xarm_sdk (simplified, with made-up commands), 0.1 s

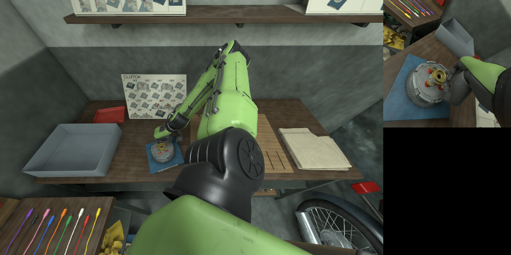R 370 -349 95, 3 -10 -99, 91 41 -1, 5, tips 17 33 107, 18 62 108, 6 43 74, -10 40 66. Base. Head -66 52. Camera 80 -69 704, 25 -56 -79, -91 -41 0
arm.set_servo_cartesian([370.2, -349.2, 95.4, -179.3, 5.8, 114.0])
arm.set_gripper_position(44)
arm.move_thumb(17.4, 32.6, 106.7)
arm.move_index(18.1, 61.7, 108.3)
arm.move_middle(6.1, 43.5, 74.0)
arm.move_ring(-9.7, 40.4, 65.9)
base.move(0.0, 0.0, 0.0)
head.move(-66.0, 52.1)

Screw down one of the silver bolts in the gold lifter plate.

arm.set_servo_cartesian([370.4, -348.8, 95.1, -179.2, 6.3, 115.6])
arm.move_thumb(17.4, 32.7, 106.7)
arm.move_index(17.3, 62.0, 108.1)
arm.move_middle(5.7, 43.8, 74.1)
arm.move_ring(-9.7, 40.4, 66.0)
